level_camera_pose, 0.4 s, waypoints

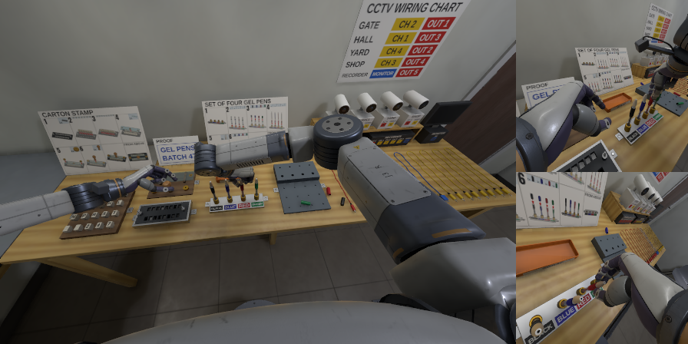R -64 521 407, 0 100 0, 77 0 64, 15, tips 15 32 124, 24 62 125, 6 62 125, -10 40 60, -22 40 54. L -305 484 372, 72 68 12, -13 30 -94, 10, tips 15 -29 124, 15 -64 125, 7 -44 74, -10 -40 66, -21 -39 60. Base. Head -7 49. Camera 659, 0 75 66, 100 0 0
R484630352500600500577500564015t500500500i500500500m500500500r500500500l500500500 L424621343572568512487530406010t500500500i500500500m500500500r500500500l500500500 B500500500 E500500

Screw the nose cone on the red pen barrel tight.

R484630352500600500541500591017m500501501r500500505l500499504 Lm500500499
